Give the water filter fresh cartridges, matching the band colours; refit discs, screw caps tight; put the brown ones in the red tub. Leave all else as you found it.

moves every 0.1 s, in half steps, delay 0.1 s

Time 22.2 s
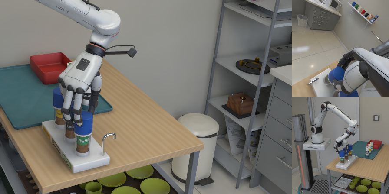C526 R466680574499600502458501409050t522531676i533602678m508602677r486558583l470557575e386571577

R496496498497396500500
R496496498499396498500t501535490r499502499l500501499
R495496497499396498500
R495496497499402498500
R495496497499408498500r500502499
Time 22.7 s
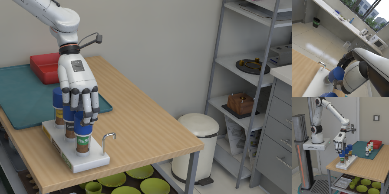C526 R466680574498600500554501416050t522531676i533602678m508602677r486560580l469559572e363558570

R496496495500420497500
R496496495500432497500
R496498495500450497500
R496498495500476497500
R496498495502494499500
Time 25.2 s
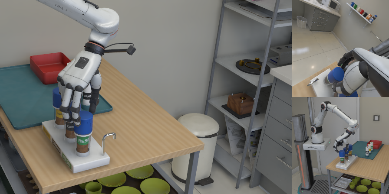C526 R466679574501600500440501420067t521522677i533610678m509610678r486557594l470555583e390573577

R499502498503604500500
R499502498503604500500
R498502497503602500500
R498498497504598499500
R498498497506590498500
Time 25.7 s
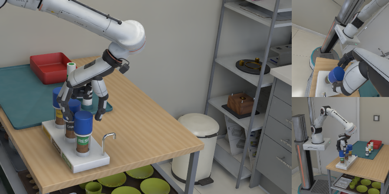C526 R466680574500600498400500507067t521522677i533610678m509610678r486557594l470555584e401583568

R497498500506560498500
R497496500504524499500
hold
hold
Rt500501500i500499500m500499500
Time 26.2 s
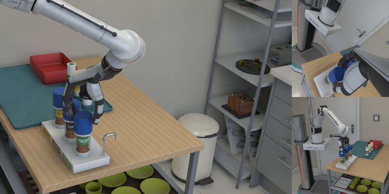C526 R466680574500600500414500551067t521522677i533610678m509610678r486557594l470555584e400581561

Rt500507500i500493500m500493500
Rt500512500i500488500m500488500
R497498500500492500500t500503500i500498500m500499500
R497498500500462500500t501512498i500495499m500495498r500500497l501501498
R497500500499430498500t502525494i499489497m499490496r500500496l501501496
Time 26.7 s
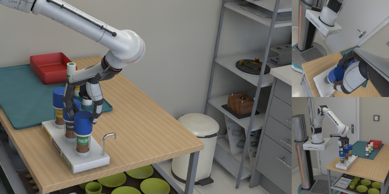C526 R466680574500600500413500548054t522529677i534604679m509604679r486557594l470555584e400581562

R498500504499410498500t502534491i498483496m499484495r500500496
R497498502497400500500t502532491r500500496l501501496
R497498502496396501500t501534491i498482496m500482495r500500496l501501497
R497498502496394501500r500500496l501501497
R497498502496394501500r500501496l500501497
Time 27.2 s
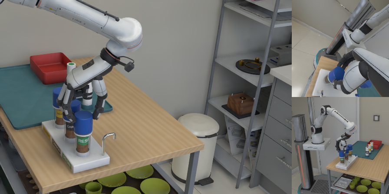C526 R466680574501600502405501468050t523532676i533602678m508603677r486557588l470557578e399580572

R496498501497396500500r499501496l500501497
R496498501497396500500
R496498501496396498500t501535490r499501496l500501497
R494496499496394498500
R494496499497394500500
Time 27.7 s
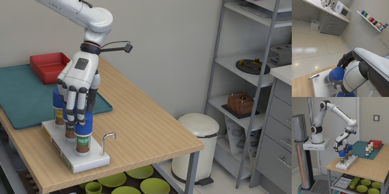C526 R466680574500600502476501403049t522531676i534601678m509602677r486558583l470558574e381568577

R496498498497396500500r500502498l500501499
R495498497498398497500
R495498497498400497500
R495498497499406498500
R496498495500418497500
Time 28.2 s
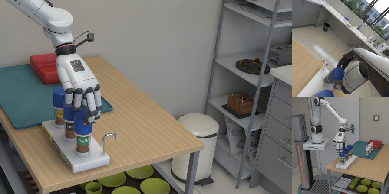C526 R466680574498600500568501427049t522531676i534601678m509602677r486560580l469560572e358557568

R496498495500434497500
R496498495500452497500
R496498495500476497500
hold
hold
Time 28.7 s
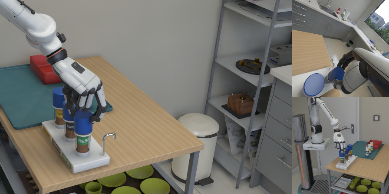C526 R465680574498600500596501473049t523532676i534602678m509602678r486560580l469560572e349555563

Rt499528493i498486497m500486496r500501500
Rt499511498i499495499m500495499
R498498497499502498500t500499500i500501500m500501500r500499500
R498500497499508498500t500499500i500501500m500501500r500499500
R498500497502532499500t500498500i500501500m500501500
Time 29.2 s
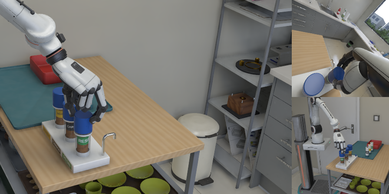C526 R465679574499600500596501473052t523530676i534603678m509604678r486560580l469560572e349555563

R499498498502556499500t500498500i500502500m500502500
R500498500500576500500t500495500i500504500m500505500r500500501l500499501
R501498502500590500500t499493500i499507500m500506500r500500505l501498505
R501500502498596501500i500504500m500504500r500499505l501496506
R500500503500596503500t499498500r500498510l500499506
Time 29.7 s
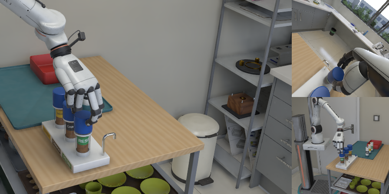C526 R465679573500600501566501425063t523525676i534609678m509609678r486559581l469559574e357557568

R500500503500600503500l500499503
R501502502500602503500r500499506l500500502
R501502502501604504500r500500503l501500502
R500502500502604503500r500500502l501500502
R498502501502604503500l500500502
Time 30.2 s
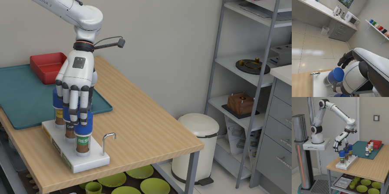C526 R466679574501600500476500403067t522522676i534610678m509610678r486557592l469557580e381567577

R498502501502604503500l500500502
R500502500503604500500l500500502
R500504497503602500500
R498502497504604502500r500500501l501499501
R498500497506602501500l501499501
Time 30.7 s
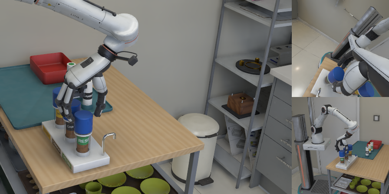C526 R466679574501600499405500468067t522522676i534610678m509610678r486557593l469557583e399581573

R499498498504598499500
R499498498503590498500
R499498498505560496500
R497496500506524498500
hold
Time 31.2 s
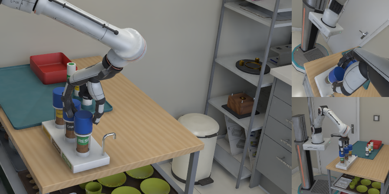C526 R466680573500600498413501549067t522522676i534610678m509610678r486557594l470556584e400581562

hold
Rt499501500i499499500m500499500
Rt499507500i499493500m500493500
R497500500499498498500t500512500i500488500m500488500
R497500500499492498500t500503500i500499500m500499500
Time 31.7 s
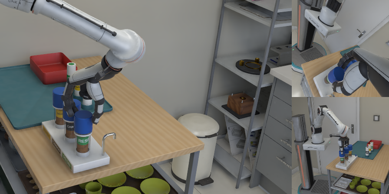C526 R466679574500600500414500551063t521524676i533608678m509609678r486557594l470556584e400580561

R497498500500462500500t501511498i500496499m500496498r499500497l500500498
R499498498500430500500t502525494i498490497m500490496r500500496l500500496
R500498503500410500500t502534491i498484497m500484495r500500496l501501496
R497498502497400500500t502531492r500500496l501501496
R495498504496396501500t501533491i499482497m499482495r500500496l501501497
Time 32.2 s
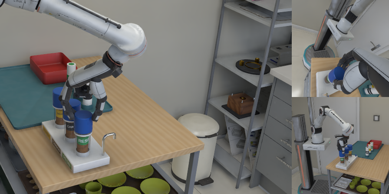C526 R466680573501600502400501507050t522532676i533603677m509604677r486557590l470556581e401582567

R497498502496396501500r500500496l500501497
R497498502497396500500r500501496l500501497
R496498501497396500500m500483495r500501496l500501497
R496498501496396498500
R496498501496396498500t501535490r499501496l500501497
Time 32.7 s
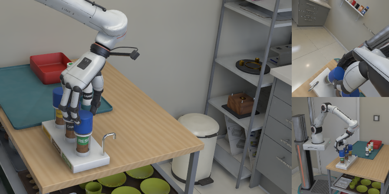C526 R466679574500600502440501420050t522531676i534601678m508602677r486558584l470558576e390574576

R494496499497396500500
R496496498497396500500
R496498498498398497500m500484495r500502499l500501499
R495498497499400498500
R495498497499402498500
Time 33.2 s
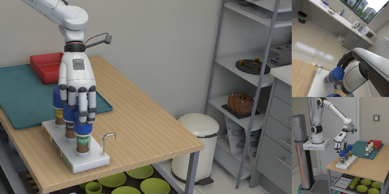C526 R466679574499600501535501406049t522531676i534601678m509602677r486559580l469559573e367560572

R495498497499408498500r499502499
R496498495500418497500
R496498495500432497500
R496498495500448497500
R496498495500474497500
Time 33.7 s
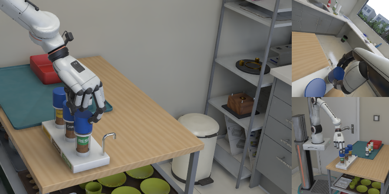C526 R465679574498600500593502462049t522531676i535602678m509603677r485561580l469560572e350555564

hold
Rt500533491i497484496
hold
Rt500520495i498490498m500490497
Rt500504500i500498500m500498500
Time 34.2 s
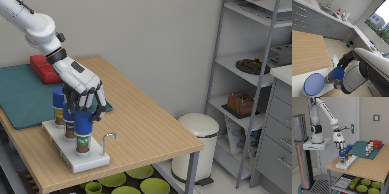C526 R465679574499600500596501473050t522532676i534602678m509603678r485561580l469560572e349555563

Rt500499500i501501500m500501500
Rt500499500i500501500m500501500
R498500497500514500500t500499500i500502500m500502500
R499500498500540500500t500498500i500502500m500502500
R500498500500562500500t499493500i499506500m500507500r500498503l501498503
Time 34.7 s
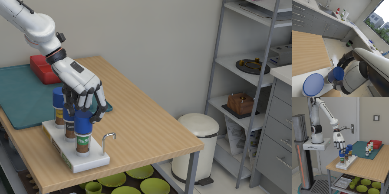C526 R465679573499600500595501469055t523529676i535605678m509605678r485561580l469560572e349555564

R501498502499580498500t499492500i499506500m500505500r501496505l500498504
R501498502498592501500t499495500i499504500m500503500r500497509l501497508
R500498503498596501500t499499500r500499506l501499504
R500500503500598503500i500499500r500500504
R500502503500602503500r500500503l500500502
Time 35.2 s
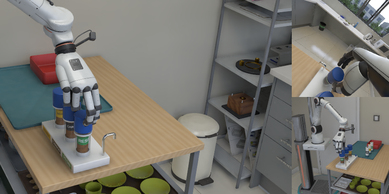C526 R465678573500600501547500412068t522522676i534611678m509611678r486557588l469557579e362558570

R501502502500604503500r500500503
R501502502501604502500r500500503l500500502
R500502500502604503500r500500503l501500502
R498502501502604503500l501500502
R500502500504604502500
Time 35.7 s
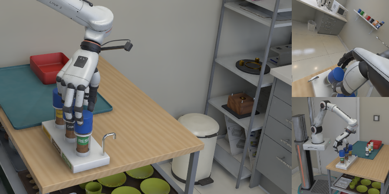C526 R466678574501600500452500412067t521522676i534610678m509611678r486557592l469557582e386571577

R499502498504602502500l500499502
R498502497503604500500
R499502498503604500500
R499500498504602499500
R499500498504594499500l501500500
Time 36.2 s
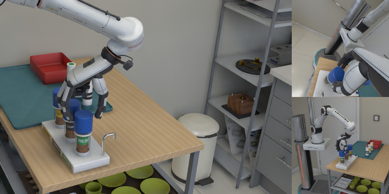C526 R466679574500600498400500494067t521522676i534610678m509611678r486557593l469556584e401582570

R496498498504582499500
R496496498506550498500
R499496498505518496500
hold
hold
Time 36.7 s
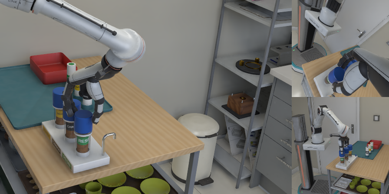C526 R466679573500600499414500551067t521522676i534610678m509611678r486557593l470556584e399580561

R497498500502498499500t500503500i500496500m500497500
Rt500508500i500491500m500491500
R497498500500498500500t500512500i500487500m500488500
R498498501500492500500t500511500i500494500m500489500
R500498500500464500500t500501500i499498499m500499499
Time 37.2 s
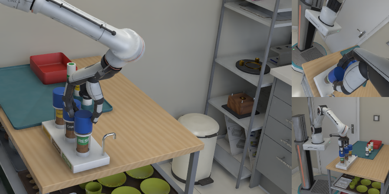C526 R466679574500600500414500550054t521529677i534603679m509604679r486557593l470556584e399580561

R500500500500430500500t501514497i498492498m500494497r500500497l500500498
R498500501497410500500t502527493i498485496m499487494r500500496l501500496
R498498501497400500500t502533491i498482496m499483494r500500496
R498498501497396500500r500500496l501501496
R498496501496396501500t502535490i498479495m500481494r500500496l501501496
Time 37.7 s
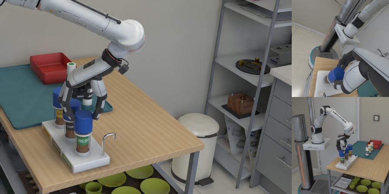C526 R466679574501600502401501488050t522531676i534602678m508603677r486557590l470556581e400581569

R498496501496396501500r500501496
R498496501496394501500r500501496l500501497
R497496500497394500500r500501496l500501497
R497496500496396498500
R497496500496396498500m500482495r499501497l500501497
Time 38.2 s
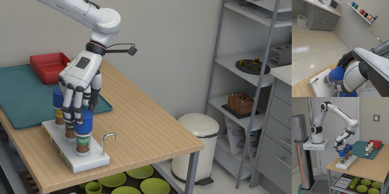C526 R466679574499600502457501410049t521531676i534601678m509602677r486558584l470558576e386571577

R497496500497396500500
R497496500497396500500i497481496r499502498l500501498
R498496497498396497500
R498496497498398497500
R496496498499404498500t504536490r500502499
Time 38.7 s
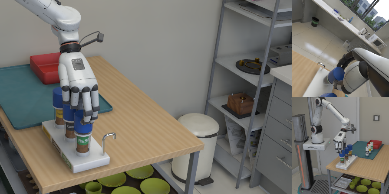C526 R466679574498600500552501415050t520530676i534600678m509602678r486560580l469559572e362558570

R498498497500420497500
R498498497500432497500
R496498498500442497500
R496498498500454497500
R498498497500464497500
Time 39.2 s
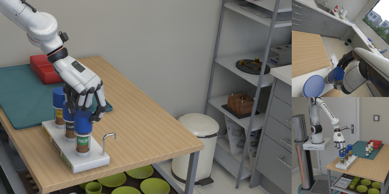C526 R466679574498600500596501473050t522531676i534601678m509602678r486561580l469559572e349555563

R498498497500470500500
R498498497500476500500
R498500497502478499500
R498500497502480499500
R499500498500482500500
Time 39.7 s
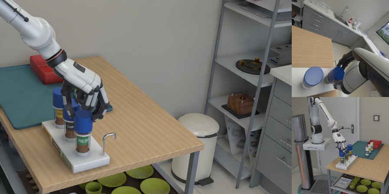C526 R466679574499600499600501500050t522531676i534601679m509602678r486561580l469559572e348555562

R499500498500480500500
R496500498502480499500
R496500498502478499500
R499500498500476500500
R499500498500472500500
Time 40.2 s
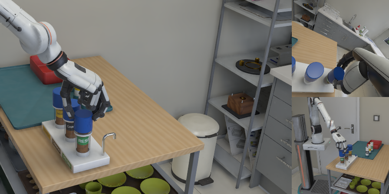C526 R466679573500600499598501519050t522531676i534601679m509602678r486561580l469559572e349555561

R499500498500468500500
R499500498500462500500
R499498498502452499500
R499498498502442499500
R499498498500430500500
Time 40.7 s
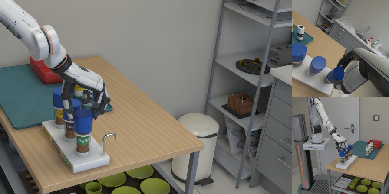C526 R466679573500600499586501551050t522531676i534601679m509602678r486561580l469559572e354556560

R500498497501418502500
R500498497501408502500
R500496497501402502500t501535490
R500494497500398503500
R500494497500398503500
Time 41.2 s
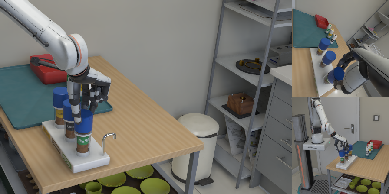C526 R466678574502600499522500597050t522531676i534601679m509602678r486561580l469559572e373562555

R500492497500404503500
R503490498498416504500
R502490499498452504500
R500496500
hold
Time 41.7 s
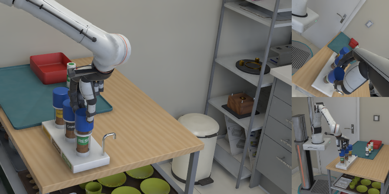C526 R466677573502600501447500585050t520531676i534601679m509602678r486561580l469559572e391573556

R497498500498500501500
hold
R498492501500502500500t505535490m499482494
R497474500500508500500
R497452500500520500500
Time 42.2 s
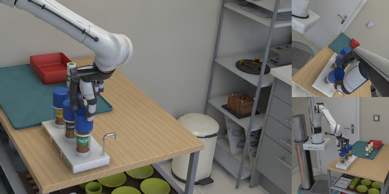C526 R466677573501600500447500585049t520531676i534601679m509602678r486561580l469559572e392574556

R501430502500540500500
R509424508500558500500
R528450519502570499500
R545482528502578499500
R551504531500582497500
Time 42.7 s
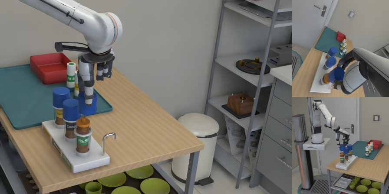C526 R470662575500600499488501599049t521531676i534601679m508602678r486561580l469559572e381566556

R549514530501582494500
R546522529501578494500
R546528529501574494500
R548532531499568493500
R548536531499562493500
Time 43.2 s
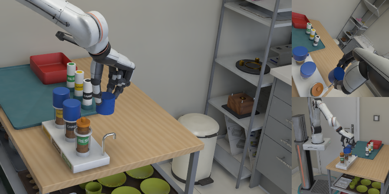C526 R484667583497600499560502580049t521531676i534601679m508602678r486561580l469559572e374562559

R548540531499556493500
R548540531498546494500
R546538529499540496500
R546536529499534496500
R544534526498530494500
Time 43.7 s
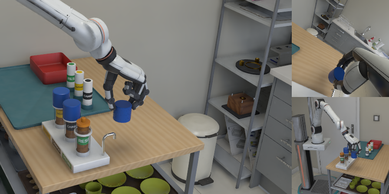C526 R497678591498600500591502541049t521531676i534601679m508602678r486561580l469559572e379565565

R541534526498526494500
R542534528499522496500
R542538528499522498500
R543538525498524497500
R542536528499526496500
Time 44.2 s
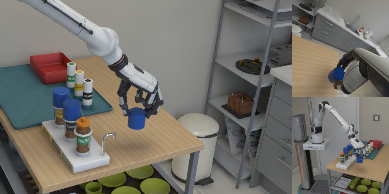C526 R510688598498600500599502517049t521531676i534601679m508602678r486561580l469559572e390572571

R541534526499528496500
R539534523498534497500
R539534523499544498500
R537538524498552497500
R533546519498554497500
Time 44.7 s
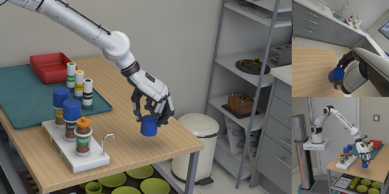C526 R521698605498600501599502485049t521531676i534601679m508602678r486561580l469559572e401584579

R525550516498550497500
R513544510496536498500
R502532506496518498500
R497516500
R496504498499502498500
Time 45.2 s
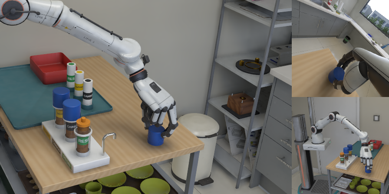C526 R527710609499600500586501449049t521531676i534601679m508602678r486561580l469559572e409599588

hold
hold
Rt503525494i498486497m500487496
Rt501507499i499496499m500496499
Rt500499500i500501500m500501500
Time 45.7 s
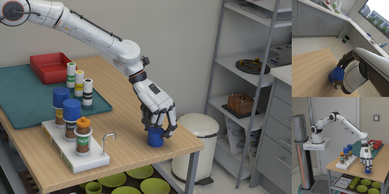C526 R527711608500600500585500448050t521531676i534601679m508602678r486561580l469559572e409600589

R500498500500502500500t500499500i500502500
Rt500499500i500502500m500502500
R497494500500502500500t500499500i500502500m500502500
R497478500500512500500t500495500i500507500m500506500r500499502l500499502
R494458499500524500500t500490500i500511500m500510500r500496505l500498505
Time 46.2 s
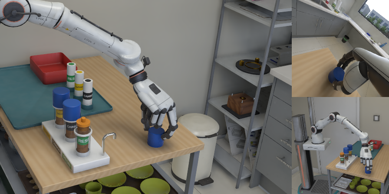C526 R527711608499600500585500447056t521528677i534604679m508605679r486561580l469559572e409600589

R483436498500540500500t501490500i500510499m500509499r500495506
R469422496500554500500t501494500r500498508l501498507
R444424491500562500500r500500506l501500505
R423436487500566503500r500500504l500500504
R414446484500568503500r500500503l500500502
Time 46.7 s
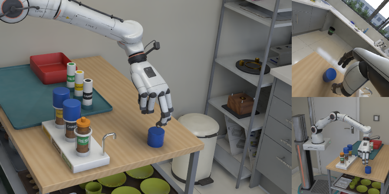C526 R521694607501600501556500417077t521518677i534616678m508615678r486557589l469556580e406598592

R412448483498570504500r500500503l500500502
R409450483499572506500r500500503l501500502
R409450483499572506500l501500502
R408452481499576506500r500500501l501499501
R410454480499580506500
